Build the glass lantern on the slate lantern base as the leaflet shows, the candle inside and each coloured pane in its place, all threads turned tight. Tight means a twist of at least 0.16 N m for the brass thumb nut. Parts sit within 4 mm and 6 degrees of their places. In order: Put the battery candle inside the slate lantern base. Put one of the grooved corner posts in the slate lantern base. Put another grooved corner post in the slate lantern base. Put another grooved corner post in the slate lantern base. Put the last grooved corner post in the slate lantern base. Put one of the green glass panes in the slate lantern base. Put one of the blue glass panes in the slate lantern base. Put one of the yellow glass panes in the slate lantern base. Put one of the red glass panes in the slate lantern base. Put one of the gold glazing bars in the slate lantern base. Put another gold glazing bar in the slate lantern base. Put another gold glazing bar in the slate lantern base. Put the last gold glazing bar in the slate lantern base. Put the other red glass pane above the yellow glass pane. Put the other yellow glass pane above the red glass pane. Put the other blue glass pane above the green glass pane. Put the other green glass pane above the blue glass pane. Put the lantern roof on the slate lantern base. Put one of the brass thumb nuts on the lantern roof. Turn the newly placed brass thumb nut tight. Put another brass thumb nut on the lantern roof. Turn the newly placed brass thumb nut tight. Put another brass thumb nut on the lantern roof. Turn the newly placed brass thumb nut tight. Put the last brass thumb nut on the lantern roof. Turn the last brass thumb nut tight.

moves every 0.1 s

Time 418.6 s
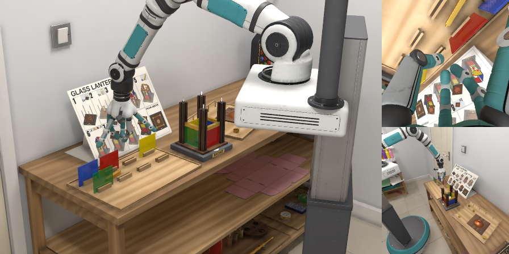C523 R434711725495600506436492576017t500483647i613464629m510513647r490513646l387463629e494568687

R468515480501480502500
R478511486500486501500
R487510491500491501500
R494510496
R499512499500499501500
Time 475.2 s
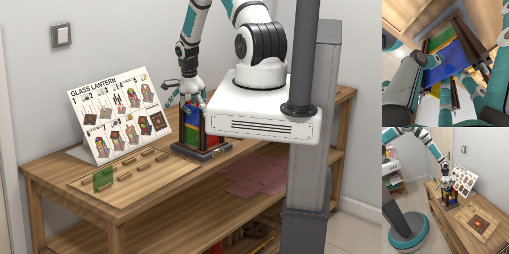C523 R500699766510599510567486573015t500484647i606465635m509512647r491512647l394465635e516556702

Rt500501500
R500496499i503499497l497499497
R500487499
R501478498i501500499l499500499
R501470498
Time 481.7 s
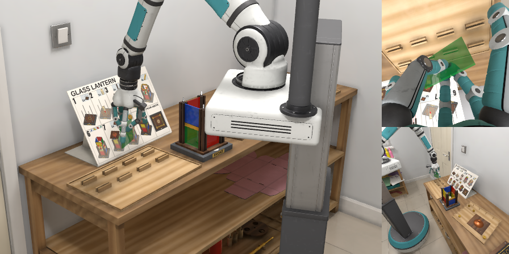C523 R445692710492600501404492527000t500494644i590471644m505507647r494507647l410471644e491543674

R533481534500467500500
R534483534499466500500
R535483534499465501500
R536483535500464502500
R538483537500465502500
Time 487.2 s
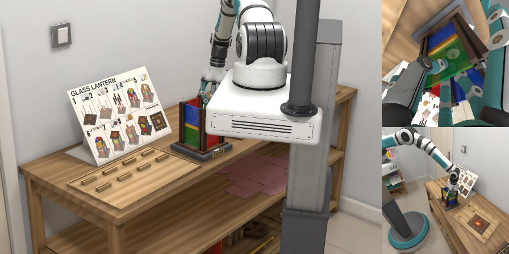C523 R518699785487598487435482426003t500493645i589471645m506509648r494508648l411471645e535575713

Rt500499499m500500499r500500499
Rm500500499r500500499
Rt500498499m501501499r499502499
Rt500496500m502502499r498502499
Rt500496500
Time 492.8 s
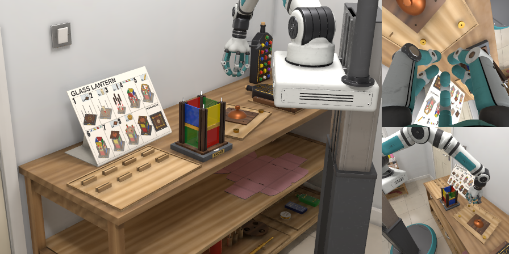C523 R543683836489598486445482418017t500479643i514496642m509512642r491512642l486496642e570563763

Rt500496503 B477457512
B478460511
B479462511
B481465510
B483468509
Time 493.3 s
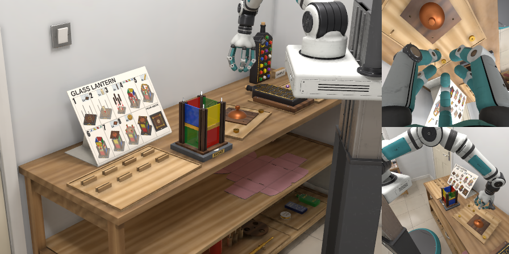C523 R550683854490598486449482416033t500475646i523492646m515519646r486519646l477492647e580563782

Rm500501500l499500500 B485472508
B487476507
B490481506
B492485505
B494490503
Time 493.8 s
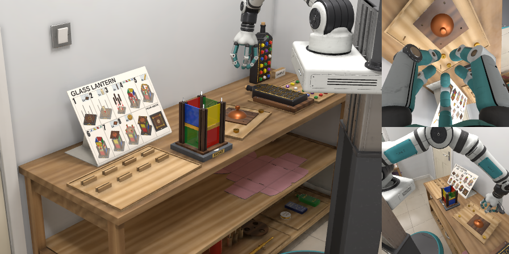C523 R554683864490598485451482415033t500475647i524492646m515520646r486519646l476492647e585563793

B497494501
hold
hold
hold
hold
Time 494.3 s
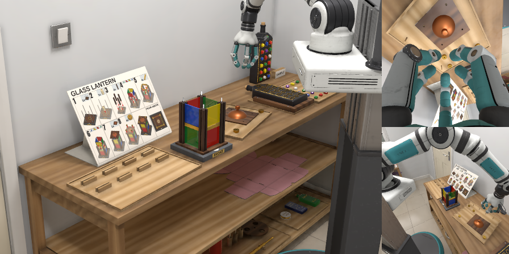C523 R554683865490598485451482415033t500475647i524492646m515520646r486519646l476492647e586563794

hold
R499508497502499499500
R498519494504499498500
R496532491505499497500
R495541490506498496500
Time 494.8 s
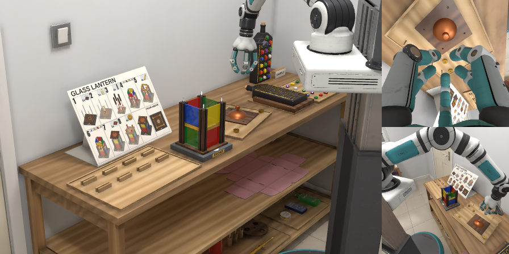C523 R553691863493599490452487413033t500475647i524492646m515520646r486519646l476492647e584565794

R495548489507498495500
R495550490507498496500
R497545492505499497500
R498536495504499498500
R500525497
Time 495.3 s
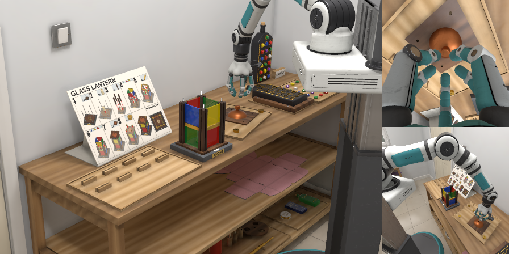C523 R551716860500600499454499411033t500475647i524492646m515520646r486519646l476492647e578578796

R501516498
R501507499
hold
R500499499
hold
R500500499
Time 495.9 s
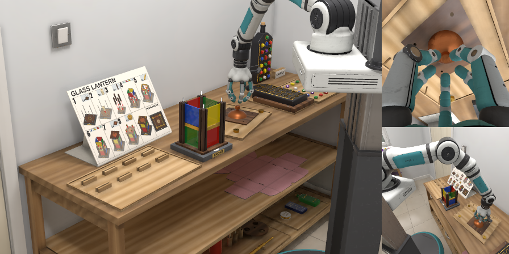C523 R551721859500600500454500411033t500475647i524492646m515520646r486519646l476492647e577582797

R499505498
R498510497
R498514498
R499514499t500502500i499500500m499499500r501499500l502501500
R501512499t500505500i495502500m497496500r503496500l505502500
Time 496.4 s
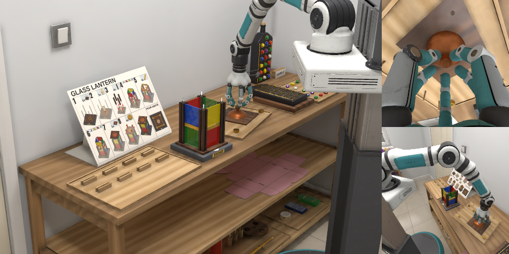C523 R550727859500600500454500411033t500475646i524492646m514520646r486519647l477492647e577587797

R501509499t500508500i492503500m495493500r505493500l508503500
R501505499t500510500i490503500m494491500l505502500
Rt500505500i495502500m497496500l506502500
Rt500501499i497501499m499499499r501499499l504501499
Rt500512492i483506489m489485488r511485489l518505489
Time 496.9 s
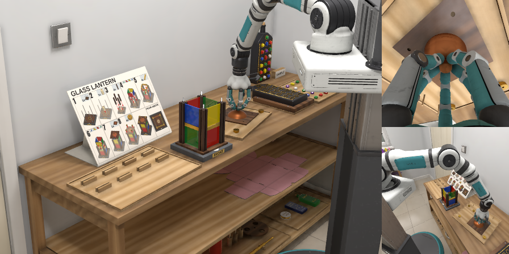C523 R550729859500600500454500411019t500483647i517495648m510514648r490514647l483495647e576589798

Rt500523484i470510476m481473476r520473476l530509476
Ri470510476m481473476r519474476l530510476
hold
Ri470510477r519475477l528510478
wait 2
R500498500
hold
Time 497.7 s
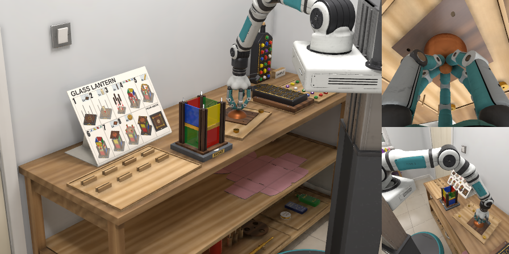C523 R550730859500600500454500411015t500485645i515495646m509513646r491512646l486495646e576590798

hold
R501498499
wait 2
R501489499
R501478499
R500464499
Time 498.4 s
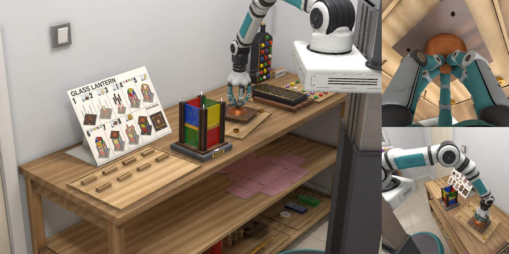C523 R550724859500600500454500411015t500485645i515495646m509513646r491512646l486495646e577586797

R499455496t500523485i469511475m481472475r521474475l530511476
R496448491500501499500t500526482i465512470m479470470r523471470l533512472
R493446485t500528479i462513465m477467465r524469465l536512467
R490447479500502500500t500529477i461513462m476466462r525467462l538512464
R487451473499503500500t500529478r525467463l537512465
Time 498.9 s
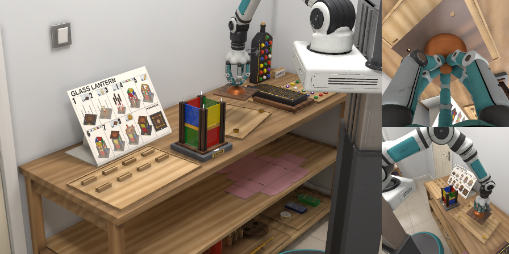C523 R546697852500600501452501412014t500486645i515495646m509513646r491512645l486496645e577562790

R483457466499503500500
R481461461499503500500
R480466457499504500500
R478471455500504500500
R477476453500504500500
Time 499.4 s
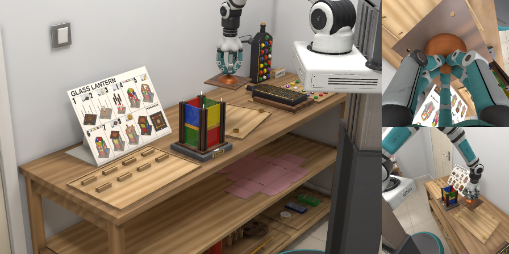C523 R536678829500600501446501416014t500486645i515495646m509513646r491512645l486496645e574541774

R476479452499505500500
R476483451499505500500
R475485450499504500500
R475488450499504500500
R475490450500505500500
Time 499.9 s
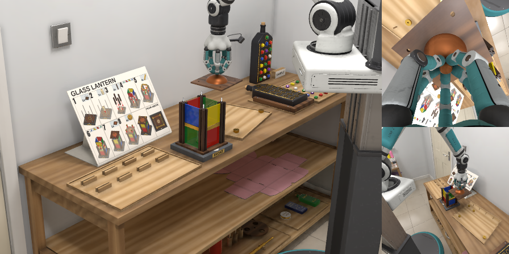C523 R522671803501600501439501421014t500486645i515495646m509513646r491512645l486496645e570531758

R475493449500505500500
R476495450499505500500
R479497455499504501500
R482498461499503501500
R487501472499502500500
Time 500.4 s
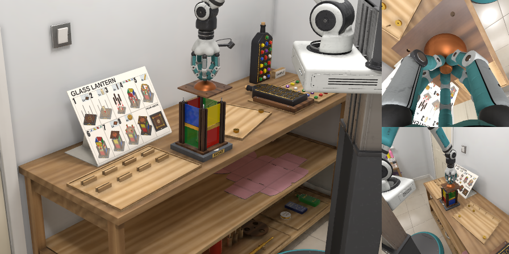C523 R511669778500600501433501426014t500486645i515495646m509513646r491512645l486496645e565528745

R492504483499502500500i461514462l536513466
R497508493
R500510498
R501507500
hold
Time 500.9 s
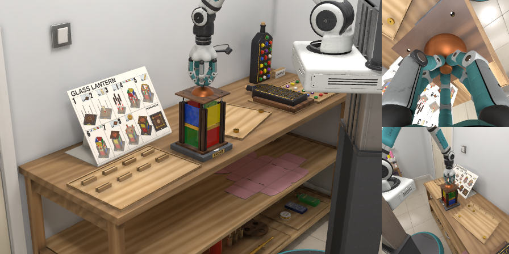C523 R509674775501600500432500427014t500486645i515495646m509513646r491512645l486496645e562530745

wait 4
R501500501
hold
hold
hold
R501499500i461515462m476465461
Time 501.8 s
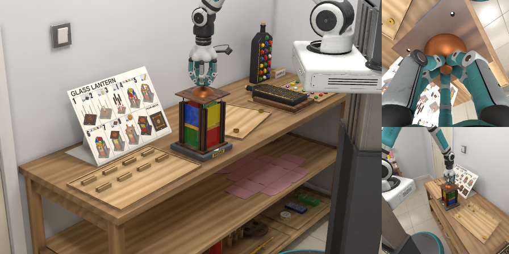C523 R509674776500600500432500427014t500486645i515495646m509513646r491512645l486496645e562530745

R501500501499500501500
R501502501
R501503500
R501504500
R501504500
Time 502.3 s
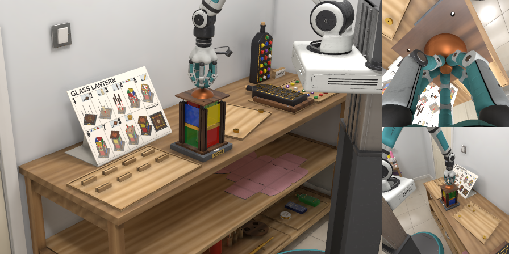C523 R509676776500600499432499427014t500486645i515496646m509513646r491512645l486496645e561531746

R501505500
R501505499
R501504499
R501504500
R501504500
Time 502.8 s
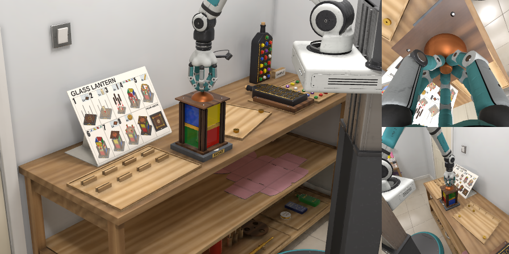C523 R509679776500600499432499427014t500486645i515496646m509513646r491512645l486496645e559533747

R501504500t501528479i461514461m476465460r526468463l536512467
R501505500
R501504500
R501502500
R501499500
hold
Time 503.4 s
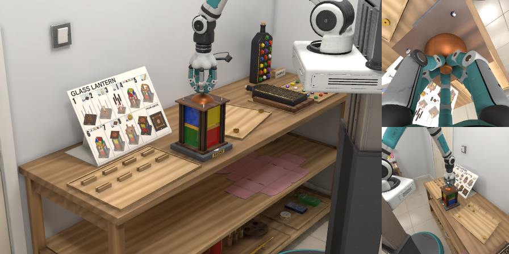C523 R509681776500600499432499427014t500486645i515496645m509513645r491512645l486496645e558534748

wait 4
Rt501521486i470512475m481472474r520475476l527509479
Rt500506496i490504494m494491494r507492494l509503495
Rt500499500i500500501m500500501r500500501l500500501
Ri501500500m500501500r500501500l499500500
hold
Rt500500499i500500499m500500499r500500499l500500499
Rt500497499i502499499m501502499r499502499l498499499
Rt500493500i506498499m504505499r496505499l493498499
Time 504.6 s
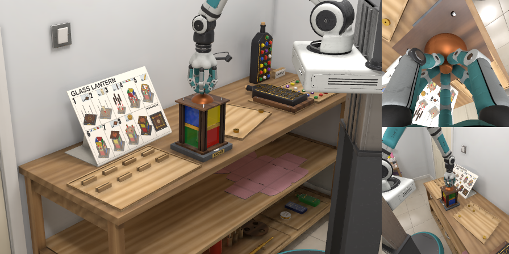C523 R509681776500600499432499427020t500482645i518495646m511516646r490515646l483495646e558534748

Rt500492501i507497500m505506500r495507500l491497500
Rt500495502i505498501m503504501r496505501l494498501
R501497499t500498501r498502501
R501490500
R501482500
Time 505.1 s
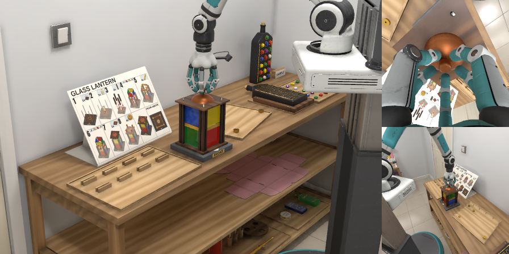C523 R509680776500600499432499427034t500475646i524492646m515521647r485521646l476493646e559533747

R502480501
R504483503
R511490509
R518497517
R527504526500499500500
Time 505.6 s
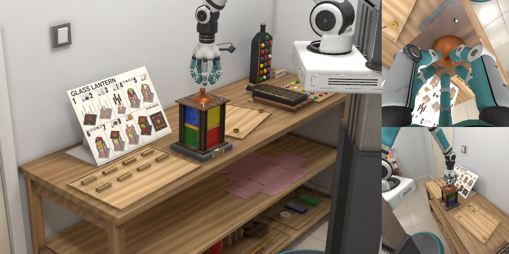C523 R513673780500600499432499427034t500475646i524492646m515521647r485520646l476493646e565529747

R533509532
R536516535500499500500
R537522534501498499500
R534528532
R532532530501499500500
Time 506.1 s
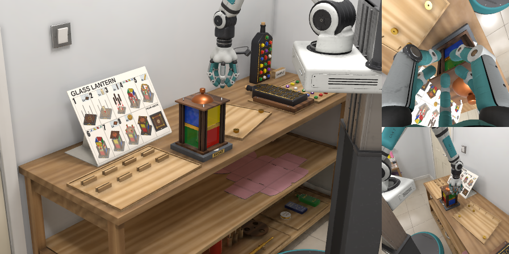C523 R531683798500600499434499425034t500475646i524492646m515521647r485520646l476493646e568534760

R529538527
R526542523501499500500
R521546519
R518548516
R514550512
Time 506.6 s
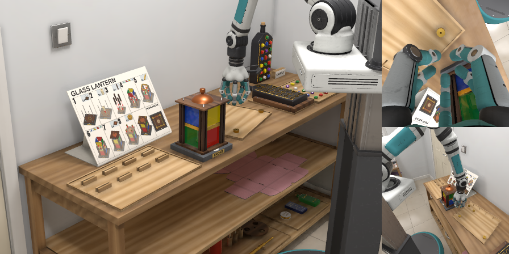C523 R543707811500600499435499424034t500475646i524492646m515521647r485520646l476493646e567551778

R510550508501499500500
R506545504
R503537501
R502526500
R502515499
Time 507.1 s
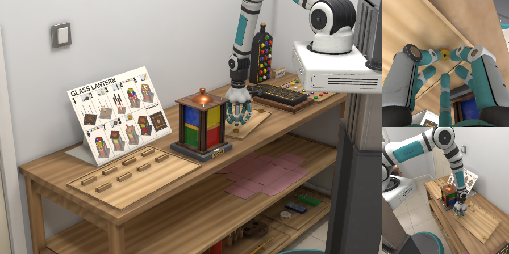C523 R546729814500600499436500423034t500475646i524492646m515521647r485520646l476493646e564570787

R501506499
hold
hold
hold
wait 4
R500507499
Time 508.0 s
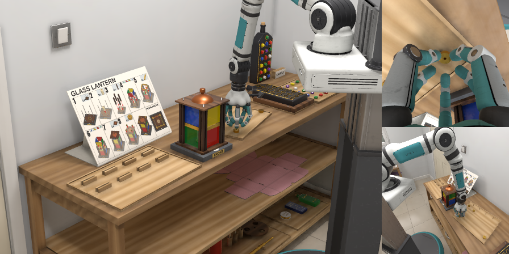C523 R546731814500600500436500423034t500475646i524492646m515521647r485520646l476493646e564572787

R499515499t500501500i499501500m499499500r501499500l501500500
R500517499t500505500i496502500m497496500r503496500l504501500
R501513499l508502500
R501507499501500500500t500505500i495501500m497496500r503496500l504501500
Rt500505500i495501500m497496500r503496500l505501500
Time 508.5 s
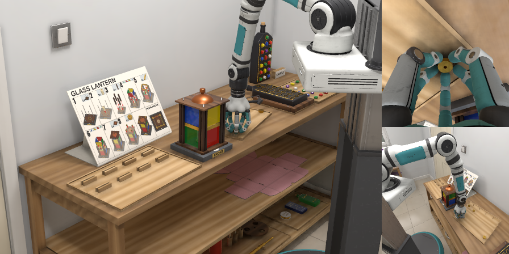C523 R546738814500600500436500423025t500480647i520494647m512517647r488517646l481494646e563579788

Ri495501500m497496500r503496500l504501500
Rt500501499i498501499m499497499r501498499l502501499
Rt500504497i494502496m496494495r504495496l506502496
Rt500508495i490503494m493490493r506492494l510504494
Ri490503494m493490493r506492494l510504494
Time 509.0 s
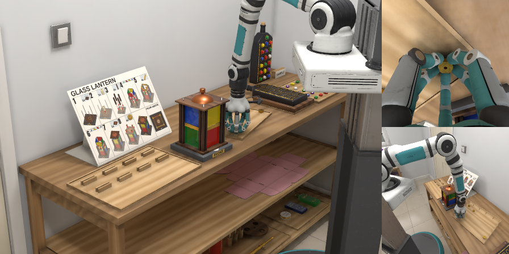C523 R546738814500600500436500423020t500482646i517494646m511515646r490514646l484494646e563579788

hold
R501498499
R501490499l509503495
R501480500r505493496
R500468499500499500500
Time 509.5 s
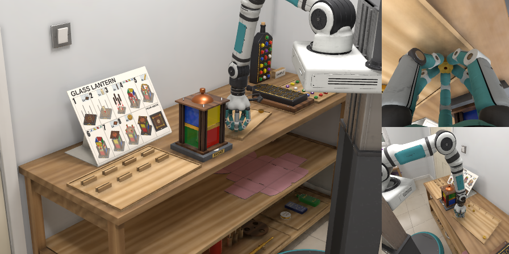C523 R546736814500600500436500423019t500482646i517494646m510515646r490514645l484494645e563575787

R499459497500498500500
R497452493500493500500
R495448489500488500500
R493448483499483500500
R490450478499477499500
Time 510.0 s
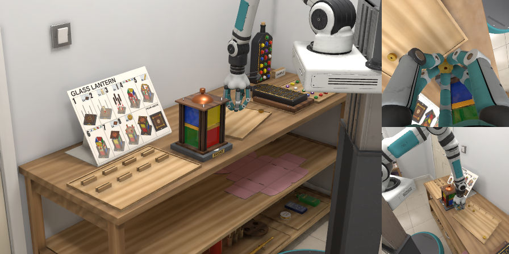C523 R544709809500600501450500413019t500482646i517494646m510515646r490514645l484494645e566552778

R487454473500471499500
R485457470500467500500
R484462467499464500500
R484467466499462500500m495490494l509504495
R484473465499462500500
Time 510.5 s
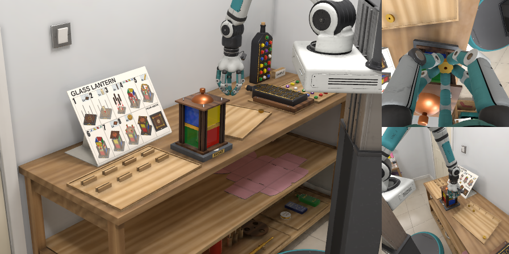C523 R535688793500600501511501401019t500482646i517494646m510515646r490514645l484494645e568534760

R483478466499463500500
R485483469499466500500
R488488474500471500500
R492494481500479500500
R494500488499487501500
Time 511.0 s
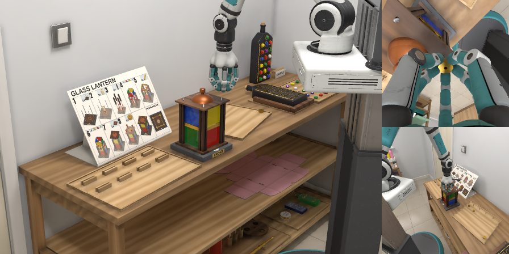C523 R528680777500600501563501422019t500482646i517494646m511515646r490514645l484495645e567528748

R498507495499494501500
R501510499r504492496
R501506500
hold
R501500500500500500500
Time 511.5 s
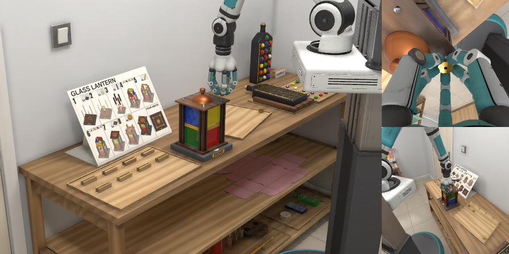C523 R527683776500600500567500426019t500482646i517494646m511515646r490514645l484494645e565529749

hold
hold
R501500500
R501501500499500500500
R501503500
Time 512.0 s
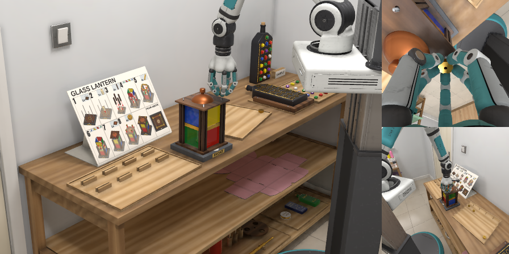C523 R527684776500600499567500426019t500482646i517494646m511515646r490514645l484494645e565530750

R501504500
R501505500
R501505500
R501505500
R501504500
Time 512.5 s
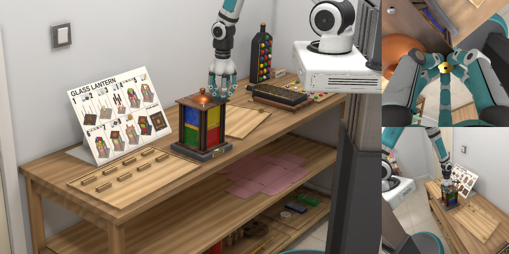C523 R527687776500600499567499426019t500482646i517494646m511515646r490514645l484494645e563532751

R501504500
R501503500
R501501500
hold
hold
R501500500500521500500
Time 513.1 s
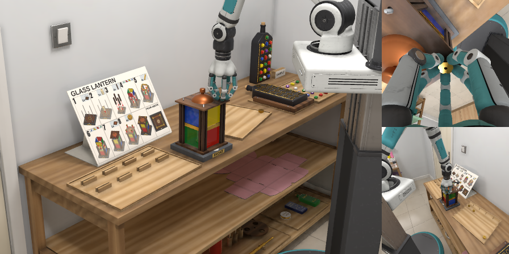C523 R527688776500600499567500426020t500483646i517495645m511515646r490514646l484495645e562533752

R501500500501543500500
R501500499501551500500
R501500499500552500500t500508496i492503496l509502496
R501500500500553500500
R501500500500554500500
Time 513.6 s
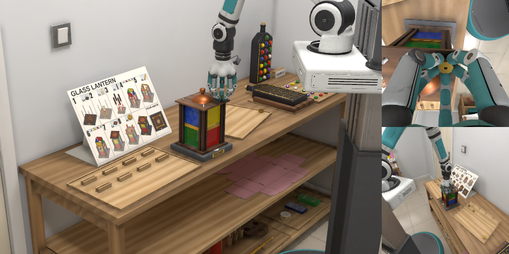C523 R527688776500600500484500401019t500482646i517494646m511515646r490514645l484494646e562533751

R501500499500554500500
R501500499500553500500
R501500499500553500500
R501500499500553500500
R501500499500553500500
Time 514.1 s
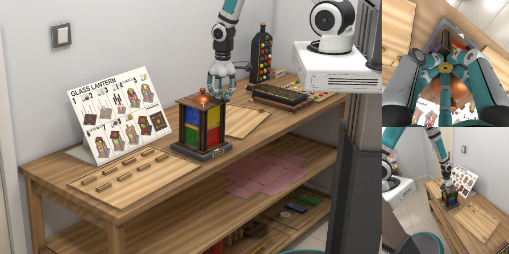C523 R527688776500600500413500451019t500482646i517494646m511515646r490514645l484494646e562533751

R501500499500553500500
R501499499500553500500
R501499499500553501500
R501500499500554501500
R501500499500554500500
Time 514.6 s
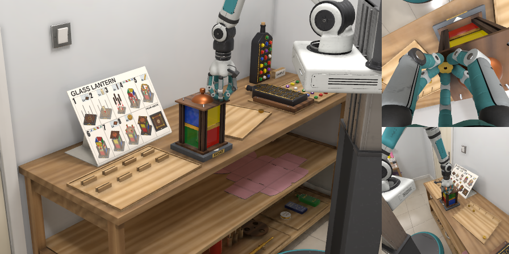C523 R527688776500600500417500555019t500482646i517494646m511515646r490514646l484494646e562533751

R500499499500553500500
R500499499500553500500
R500500499500553501500m495491495l509504494
R500500500500553501500
R500499500500553500500
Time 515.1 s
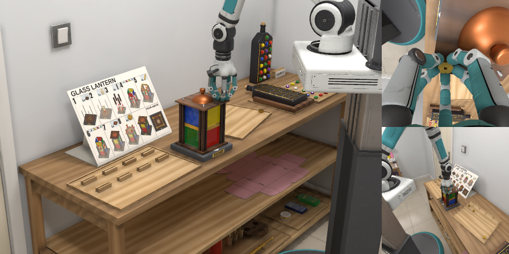C523 R528688776500600500501500600019t500482646i517494645m511515646r490514646l484495645e562533751

R500499500500553500500
R500499500500553500500
R500499500500554500500
R500499500501554500500
R501499500501553500500
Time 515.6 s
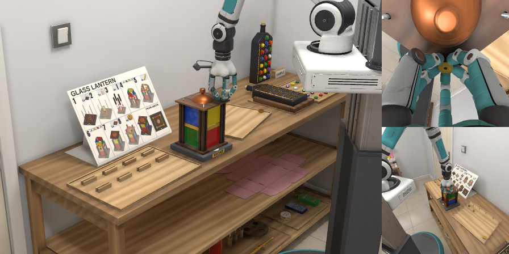C523 R527688776501600500579500561020t500483646i517495645m511515646r490514646l484495645e562533751

R501499500500553501500t501508496l509502496
R501499500500553500500t500504498i496501498m497496498r502496498l504501498
R501499500500553500500t500499500i499500500m499500500r499500500l499500500
R501500500500541500500i501500500m500501500
R501500500500520500500t500499500m501500500r499500500
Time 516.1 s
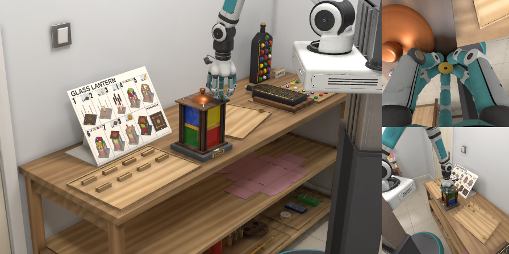C523 R527688776500600500593500464022t500481646i518494646m511516646r489515646l482494646e562533752

Rt500499500i501500500m501501500r499500500l499500500
Rt500499500i502500500r499501500l499499500
R501499500500500500500t500497500i503499500m502503500r498502500l497499500
Rr498502500l498499500
Rm501501500l498499500
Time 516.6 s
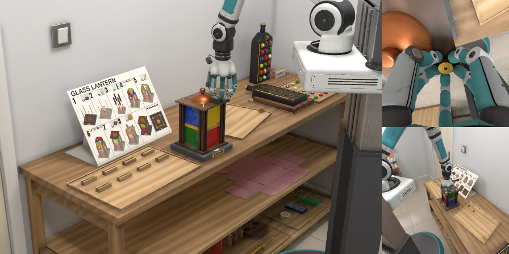C523 R527688776500600500592500460028t500478646i520493646m513518646r487517646l480494646e562533752

Rt500498500i502499500m501501500r499502500l498499500
Rl498499500
R502500500l498499501
Ri501500501
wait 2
R501499499500478500500
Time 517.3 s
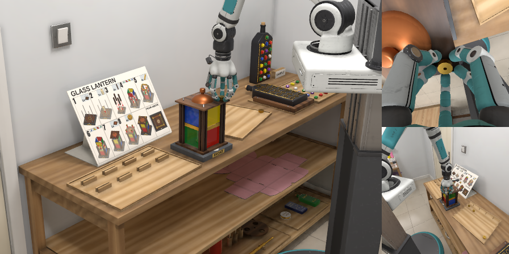C523 R527688776500600500593500464031t500476646i523493647m514519646r486519646l477492646e562533752

R501499499500456500500
R501499500500448500500
R501499500500447501500
R501499500500447501500
R502499500500447500500
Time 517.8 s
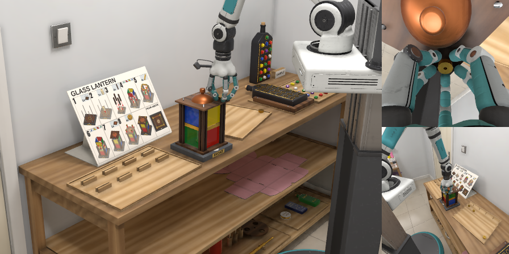C523 R527688776500600500582500557031t500476646i523493647m514519646r486519646l477492646e562533752

R501499500500447500500
R501500500500447500500
R501500500500447500500
R501499500500447500500
R501499500500447500500
